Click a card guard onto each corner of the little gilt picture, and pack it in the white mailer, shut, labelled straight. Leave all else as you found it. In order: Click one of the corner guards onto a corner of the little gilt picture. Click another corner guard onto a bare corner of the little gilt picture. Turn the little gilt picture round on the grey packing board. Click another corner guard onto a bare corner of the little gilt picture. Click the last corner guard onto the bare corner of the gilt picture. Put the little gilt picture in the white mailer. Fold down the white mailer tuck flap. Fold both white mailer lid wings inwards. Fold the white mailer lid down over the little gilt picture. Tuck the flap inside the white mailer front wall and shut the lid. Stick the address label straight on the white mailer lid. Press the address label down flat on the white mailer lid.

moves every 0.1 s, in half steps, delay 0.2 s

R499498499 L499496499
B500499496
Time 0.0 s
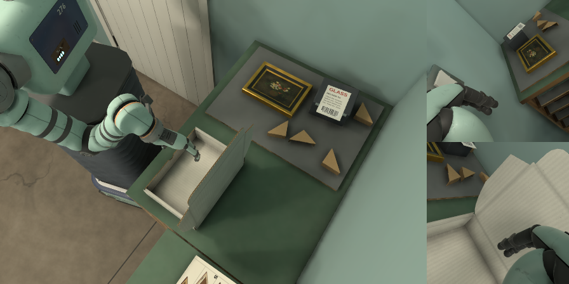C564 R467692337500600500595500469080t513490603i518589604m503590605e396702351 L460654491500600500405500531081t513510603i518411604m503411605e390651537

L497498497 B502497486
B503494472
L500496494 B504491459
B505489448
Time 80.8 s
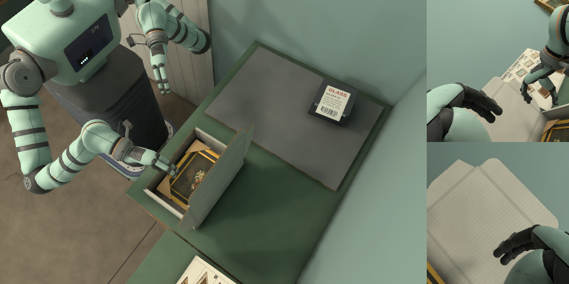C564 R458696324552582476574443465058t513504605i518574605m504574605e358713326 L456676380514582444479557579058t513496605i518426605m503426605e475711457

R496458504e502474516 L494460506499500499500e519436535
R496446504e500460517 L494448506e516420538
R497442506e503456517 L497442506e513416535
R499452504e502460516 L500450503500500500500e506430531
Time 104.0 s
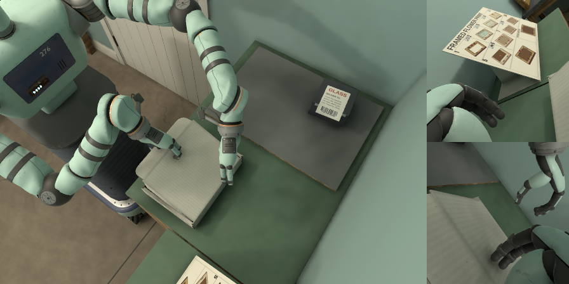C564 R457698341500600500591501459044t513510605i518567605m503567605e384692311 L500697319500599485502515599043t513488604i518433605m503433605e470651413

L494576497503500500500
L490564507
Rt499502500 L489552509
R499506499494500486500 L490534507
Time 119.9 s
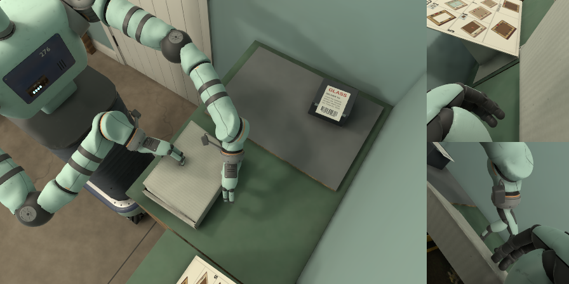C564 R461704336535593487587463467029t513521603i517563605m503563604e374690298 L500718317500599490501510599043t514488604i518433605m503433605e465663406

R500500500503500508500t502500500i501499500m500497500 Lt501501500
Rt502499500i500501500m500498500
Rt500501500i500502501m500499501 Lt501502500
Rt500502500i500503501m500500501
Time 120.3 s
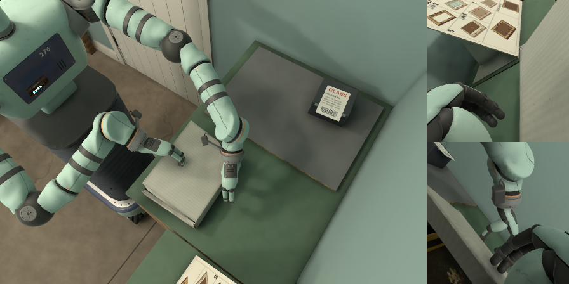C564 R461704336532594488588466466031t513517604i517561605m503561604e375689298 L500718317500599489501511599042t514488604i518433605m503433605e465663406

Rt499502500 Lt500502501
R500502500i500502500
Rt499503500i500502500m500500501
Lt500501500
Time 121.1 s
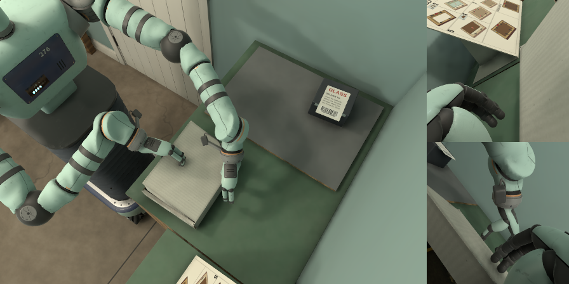C564 R461704336531594488588466466040t513511605i517565605m503561605e375689298 L499718317500599489501511599043t513489605i518433605m503433605e465663406

hold
hold
R501508499504500513500m500500501
R503518497509500522500t499503500i500501500m500503501e513486504
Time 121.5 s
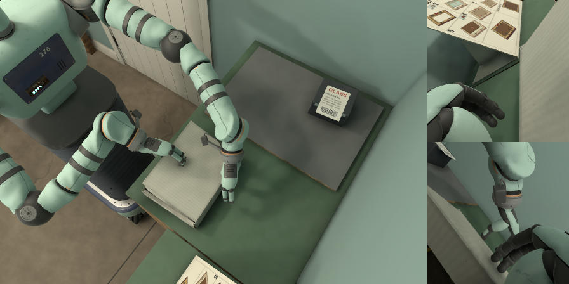C564 R461704336531594488588466466041t514510605i517566605m503561605e375689298 L499718317500599490501510599043t513489605i518433605m503433605e465663406

R503520497509500520500t499501500i500502500m500506501 Lt500501499
R499522499506500511500t499502500i500503500m500507501
R496524501503500508500m500506501
R493522504503500508500t499507500m500506501
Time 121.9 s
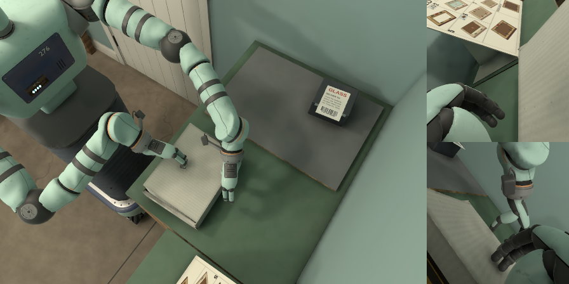C564 R461708336520598493591478465050t514504605i517568605m503565604e377688299 L499718317500599489501511599042t511488604i518433605m503433605e465663405

R492520506504500510500t499507500i500496500m500500501
R490516507504500510500t499514499i500491499m500496500 Lt502503501
R489510509504500513500t500524498i500484498m501491500 Lt503502501
R485504510504500513500t501531495i500481496m501488498 Lt503502501
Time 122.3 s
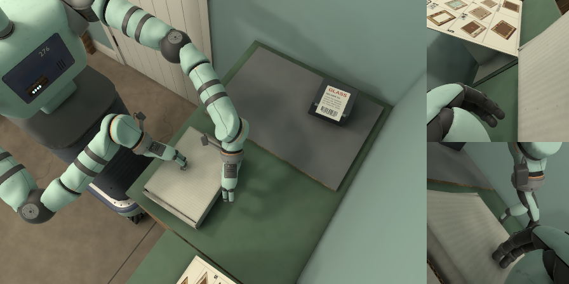C564 R459712337515599494592484464053t514504605i517569605m503569605e376690300 L499718317500599490501510599043t511488604i518433605m503433605e465663405

R483500512506500514500t500524497i500486498m500492499
R482502513506500517500t500517497m500494499
R487508507506500514500t500507499i500497501m500496501 Lt503502500
R492514506506498511500t499499500
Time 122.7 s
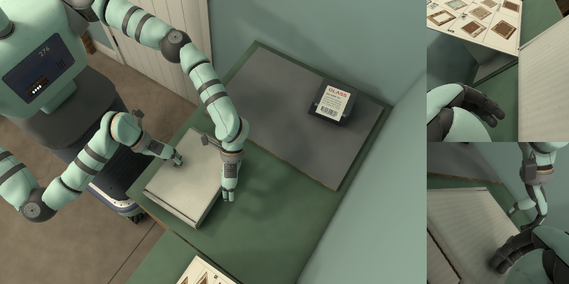C564 R456713339505600498593494463020t514523603i517554603m504558603e377690301 L500718317500599490501510599043t512489605i518433605m503433605e465663405

R493514504504498510500t499491501i500511501m500510501
R496512501503500508500t499489502i500512501m500509501 L496490501
R499508501t500487501i500518501m500515501 L503464500500498500500
R500504500i501519501m500514501 L508438497500496500500t503501500
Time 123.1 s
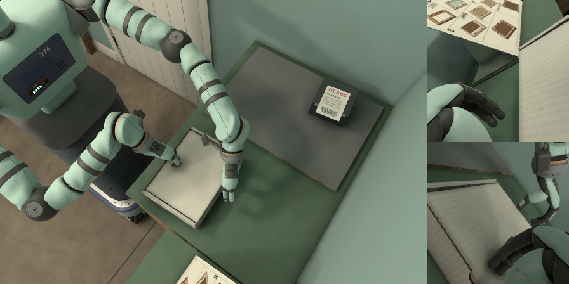C564 R455715340498600501593502464027t513519604i517557604m504560604e378690302 L500718317500599490501510599043t513489605i518433605m503433605e465662405

R501484499i501520501m500514501 L513432496500494500500t500499500
R503462497t500498500i501517500m500510501 L513440496500494500500t498499500
R500450500i500501500m500500501 L507462498
R497450503i500493500m500496500
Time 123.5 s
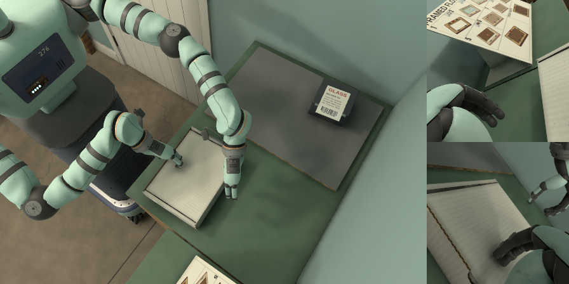C564 R455712340498600502593503464053t513510604i518577605m504574605e379688301 L502705316500599490497510599044t514489605i518433605m503433605e465655405

R496468501m500495500
R496488501i500495500m500497500 L494496503
Rm500498500
hold
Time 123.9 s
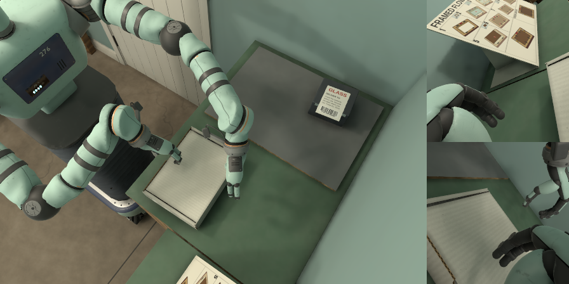C564 R455705340498600502593503464048t513510604i518570605m504570605e381685301 L503703316500599490497510599043t513489605i518433605m503433605e466654405

hold
hold
B501502495
B504508482
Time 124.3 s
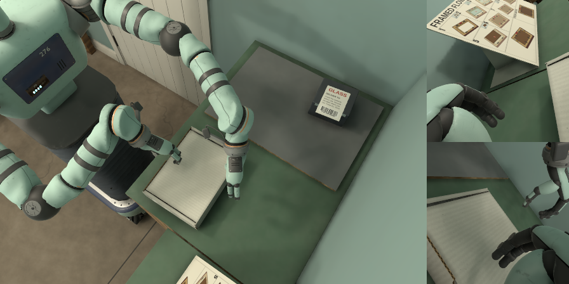C564 R455706340497600502593503464047t513510604i518569605m504569605e381685301 L503704315500599490497510599043t513489605i518433605m503433605e466655405

B508516464
R503498503499500501500 B511522450
B512525443
B512525443
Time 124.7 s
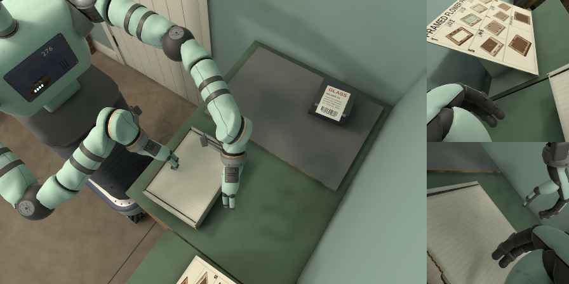C564 R454705333498600502589503455047t513510604i518569605m504569605e377685302 L499703304500599490507510599043t513489605i518433605m503433605e471655397

B511522451
R494496500 B508516465
B504507483
hold
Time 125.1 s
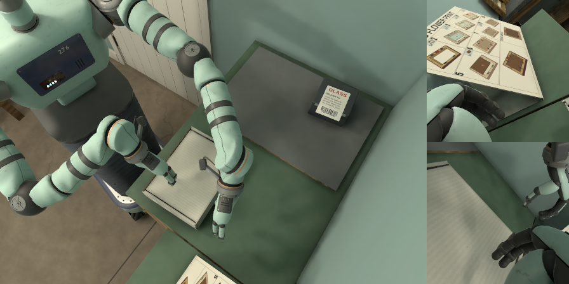C564 R453706324497600502582503442047t513510604i518569605m504569605e371685304 L493704288497599490522510597043t513489605i518433605m503433605e479655384

hold
hold
hold
hold
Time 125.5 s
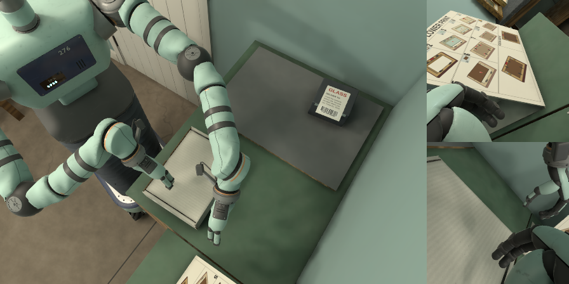C564 R452705323498600502581503442047t513510604i518569605m504569605e371685304 L492703287498599490522510597043t513489605i518433605m503433605e479654383

hold
hold
hold
L520494528507504493500t500498500i500502500m500502500
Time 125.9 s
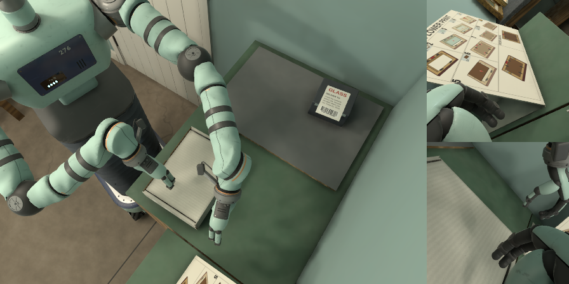C564 R452706323497600502581503442047t513510604i518569605m504569605e371685304 L492704287498599490522510597043t513489605i518433605m503433605e479655383

L549492556513510487500t500495500i500505500m500505500
L569492575518512484500m500505500
L582492585522514480500t500495500i500505500m500505500
L583492586522516477500t500496500i500504500m500504500
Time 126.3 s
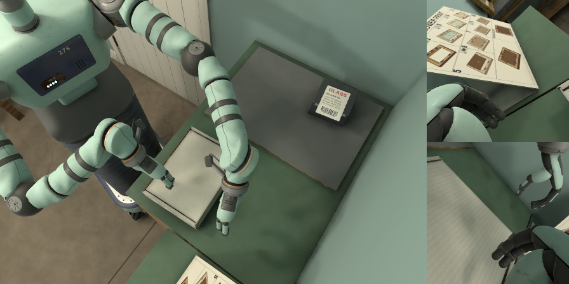C564 R452705323498600502581503442047t513510604i518569605m504569605e371685304 L503703297506600498528500596036t513486605i518437605m503437605e483653388

L582492588519516477500t500493499i500505499m500503499e522482529
L581490589518514476500t500499500i500501500m500501500
L582490591519514474500t500495499i500504499m500502499
L583492589519514474500t500501500i500499500m500500501
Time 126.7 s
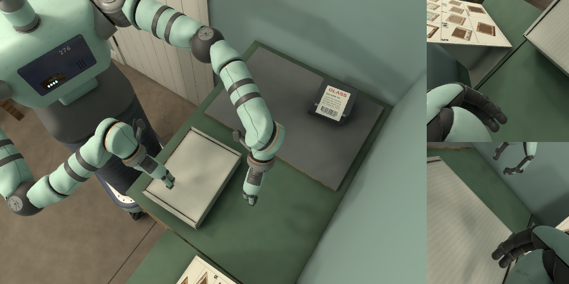C564 R452706323497600502581503442047t513510604i518569605m504569605e371685304 L522702317524596511538480590026t513480604i518442605m503441605e489649397

L582494588518516473500
L582492588517516471500m500499500
L582492588514514471500e516492538
L581492589514514471500
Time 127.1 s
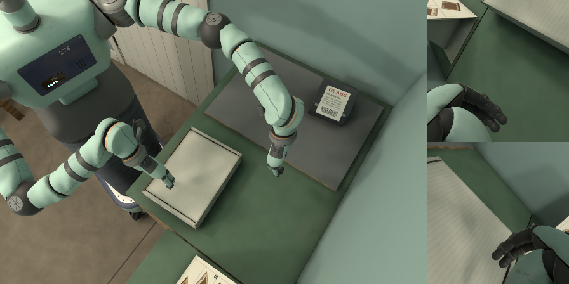C564 R452705323497600502581503442047t513510604i518569605m504569605e371685304 L543701337545587519542460582027t513480604i518441605m503441606e494647407

L581492589514514471500
L582494588511514472500
L579494585509514470500
L566494572508512474500
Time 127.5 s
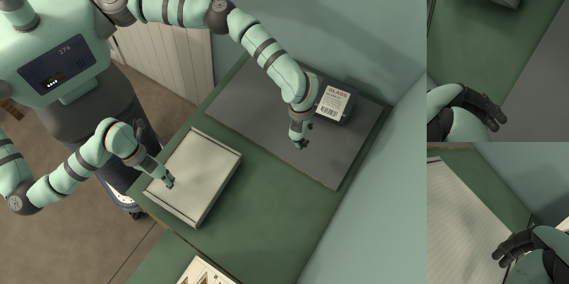C564 R452705323497600502581503442047t513510604i518569605m504569605e371685304 L562700357564574521540444573028t513481604i518441605m503440605e497647418

L548494554505510480500
L523494528
hold
L497496500
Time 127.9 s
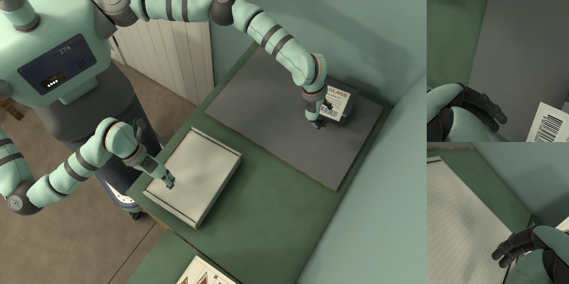C564 R452705323497600502581503442047t513510604i518569605m504569605e371685304 L575699369575563519537436567028t513481604i518441605m503440605e499648425

hold
hold
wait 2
L494494500
hold
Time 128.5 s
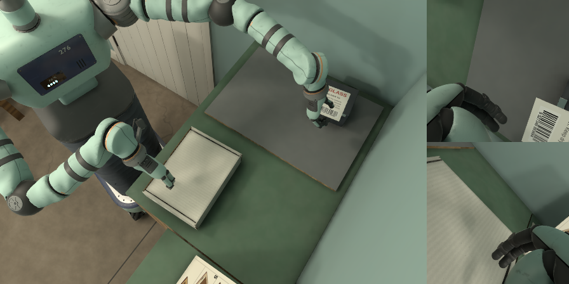C564 R452705323497600502581503442047t513510604i518569605m504569605e371685304 L575699369575563519537436567028t513481604i518441605m503440605e499648424

hold
L494496500
hold
hold
L500516506e498506490
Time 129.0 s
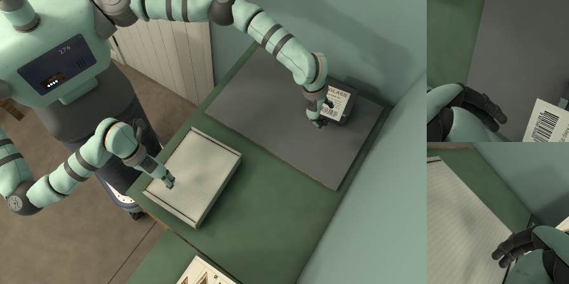C564 R452705323497600502581503442047t513510604i518569605m504569605e371685304 L574699369575563519537436567028t513481604i518441605m503440605e499648424

L504536513
L504540515
L506536517
L507520521
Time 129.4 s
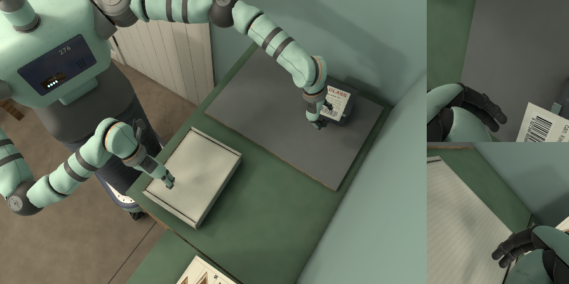C564 R452705323497600502581503442047t513510604i518569605m504569605e371685304 L576706371575563519537436567028t513481604i518441605m503440605e499650424

L506504523
hold
L497496506
hold
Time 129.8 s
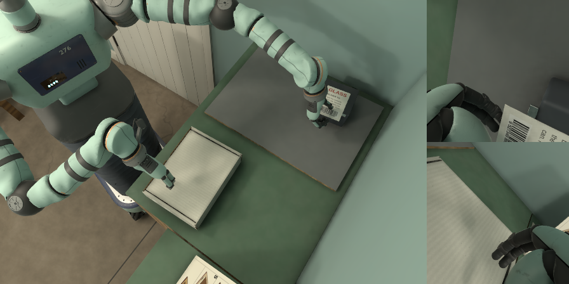C564 R452705323497600502581503442047t513510604i518569605m504569605e371685304 L578709375575563519537436568028t513481604i518441605m503440605e499652425

hold
Lt500498500i500501500m500502500
L496494499501502499500t500496500i500504500m500504500
Lt500496500m500504500
L496494501500500500500t500496500i500504500m500504500
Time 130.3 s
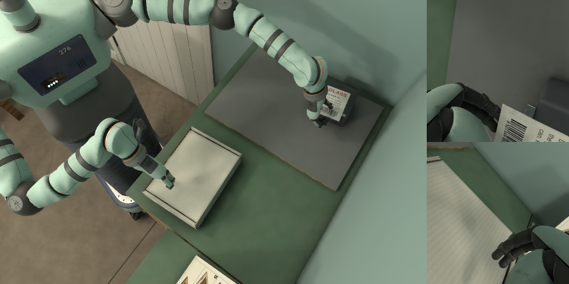C564 R452705323497600502581503442047t513510604i518569605m504569605e371685304 L578709375576563519537436567025t513479604i518442605m503442605e499652425

Lt500497500i500504500m500504500
Lt500497500i500504500m500504500
Lt500497500i500504500m500504500
L494496500t500497500i500504500m500504500
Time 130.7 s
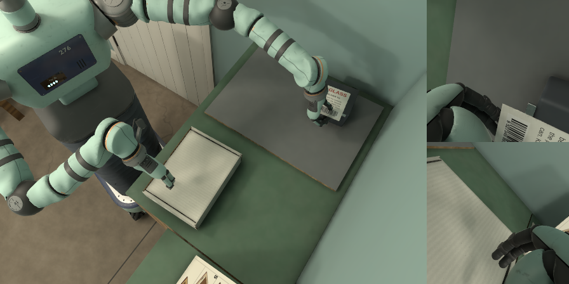C564 R452705323497600502581503442047t513510604i518569605m504569605e371685304 L578709375576563519537436567016t513475604i518447605m503447605e499652425

Lt500497500i500504500m500505500
Lt500496500i500504500m500505500
Li500504500m500505500
L496492501t500501500i500504500m500505500
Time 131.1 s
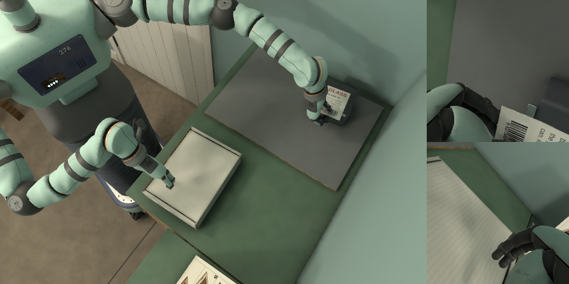C564 R452705323497600502581503442047t513510604i518569605m504569605e371685304 L578709375576563519537436567008t513472604i518452605m503452605e499652425

L497476506i500505500m500499500
L500460508t500499499i500503500m500501499
L500452508t500492498i499503498m500502498
L499448510t501486496i499505497m500505498
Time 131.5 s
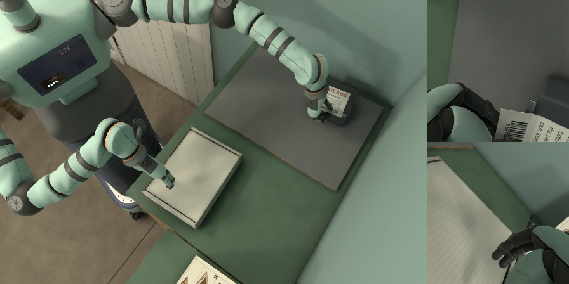C564 R452705323497600502581503442047t513510604i518569605m504569605e371685304 L578705375576563519537436567005t513472604i518456605m503454605e499650426

L503446514t500497501i500501501m500503501
L505444518t500501501i500502500m500499501
L506440520t501496498i500507497m500500499
L505440518t501488495i499509496m501502498
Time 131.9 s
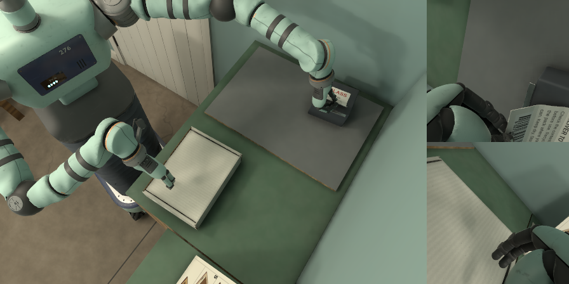C564 R452705323497600502581503442047t513510604i518569605m504569605e371685304 L580694378576563519537436567000t513468604i518457605m503457605e499646428

L502440510t501488495
L499444504t502487495i499508497m500504499
L494464500t502491497i499507498m500503499
L494486500t502494498i499506498
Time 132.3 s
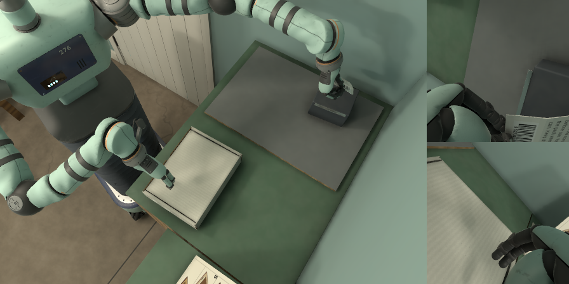C564 R452705323497600502581503442047t513510604i518569605m504569605e371685304 L581682381576563518537436567000t512466603i518459605m504457604e499641428

Lt502493498
Li500507497m500503499
R493498499 L490496499t502492497
R474500486500496500500 L466498486497500500500e499490524
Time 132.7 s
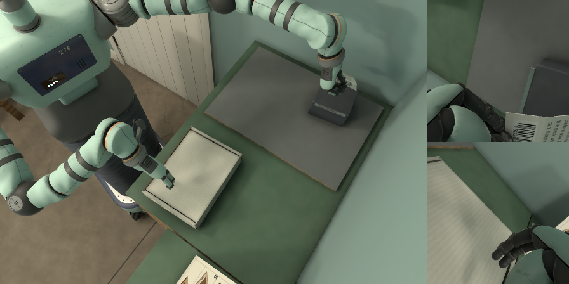C564 R452705323497600502581503442047t513510604i518569605m504569605e371685304 L581680381576563519537436567000t512466603i517459605m504458604e499640428

R451502470499492499500 L436502474494500500500t502490497i499507497e501484545
R431504456500488497500 L409504462490500502500i499508497m500503499e498482551
R419508449500486497500 L393506455489502503500t502488495i498509496m500504498
R416508446499486499500 L387506452489502503500t503487495i498510496
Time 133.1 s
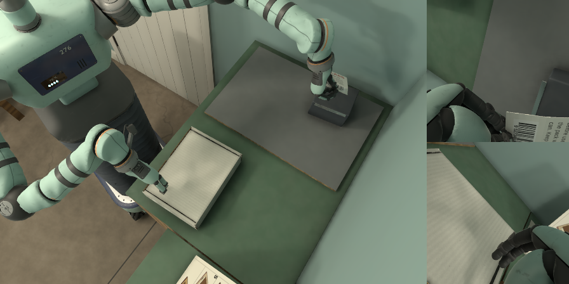C564 R443707317498600501584502446047t513510604i518569605m504569605e360687299 L569682375576563516537438570000t512466604i518459605m503458605e499637437

R419508446499486499500 L389508451489500503500t503486494i498511495m501506497
R434506456499488499500 L392510451489500503500t504486495
R454504470500492500500 L392510451489502503500
R476500485500496500500 L392508451487502504500
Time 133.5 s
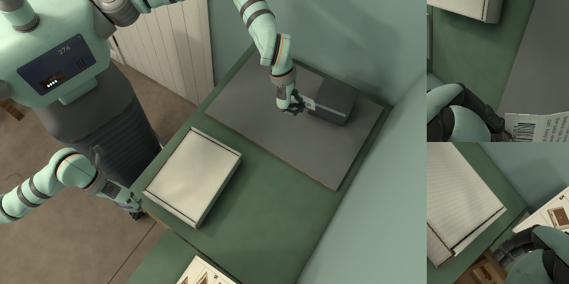C564 R427709305501600500590500456047t513510604i518569605m504569605e338688294 L545684364575565511538445574000t512466604i518460605m504459605e498635443

L390508452489502503500
R497498500 L390510452489502503500e501496470
L392508451489502503500
L389508451489502503500
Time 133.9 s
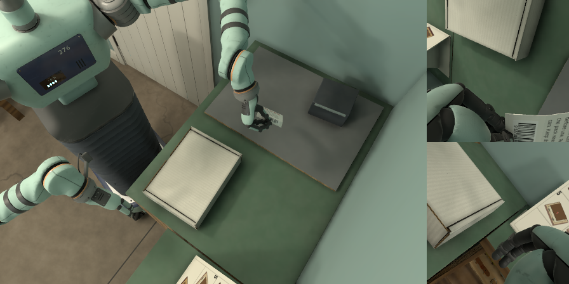C564 R424709303500600500590500457047t513510604i518569605m504569605e334688294 L522687353574567504539452578000t513466604i518460605m504459605e498634440

L390508452489500503500
L392508451489500503500
L392510451489502503500
L393510455490502502500
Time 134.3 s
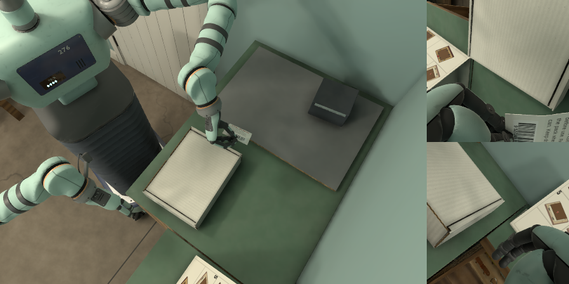C564 R424709303500600500590500457047t513510604i518569605m504569605e334688294 L497689341573568498541459582000t513466604i518460605m504459605e498635428

L396508455490502502500
L413504463490500502500
L436504474493500502500
L464502488e490500470
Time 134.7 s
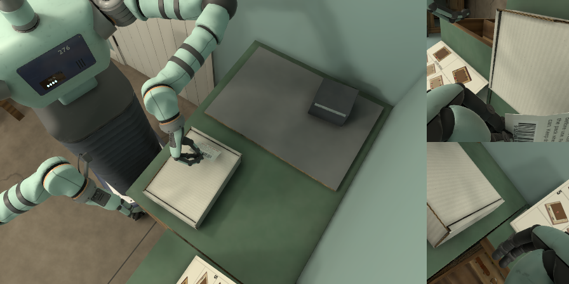C564 R423709303500600500590500457047t513510604i518569605m504569605e334688294 L476692331572569492541466584000t513466604i518460605m504459605e495637412

hold
hold
hold
hold
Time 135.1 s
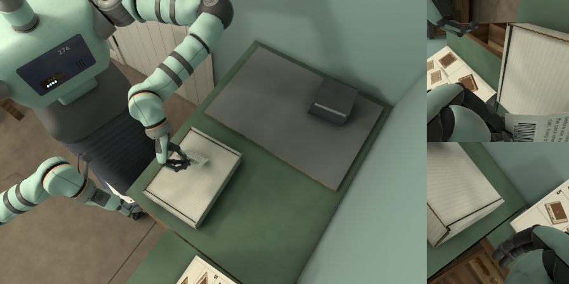C564 R423709303500600500590500457047t513510604i518569605m504569605e334688294 L471692329572569491542467585000t513466604i518460605m504459605e494637408

L499496501499500499500
L497506500
L496526501500502500500t504486494i498509496m500507496
L493534499499502501500
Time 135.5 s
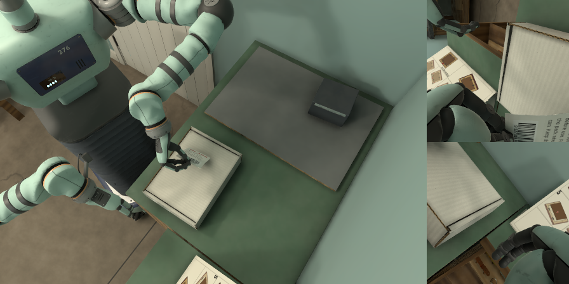C564 R423709303500600500590500457047t513510604i518569605m504569605e334688294 L471693329573568491542467585000t513466604i518460605m504459605e494638408

L491532492
L490528487
L488528486
L487528485
